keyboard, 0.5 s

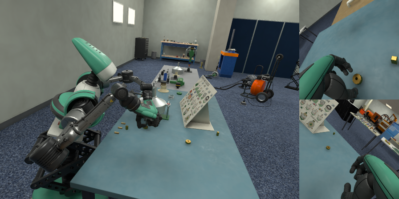R 32 392 661, 13 98 12, 96 -16 22, 15, tips 17 26 106, 17 68 107, 7 43 74, -10 40 66, -21 39 59. L 26 550 997, -1 100 0, -33 -1 95, 40, tips 15 -19 125, 24 -75 125, 6 -74 125, -10 -40 66, -22 -39 59. Base. Camera 598, 3 37 93, 100 -8 0

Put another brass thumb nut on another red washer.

L> a2 f24 s11 x1
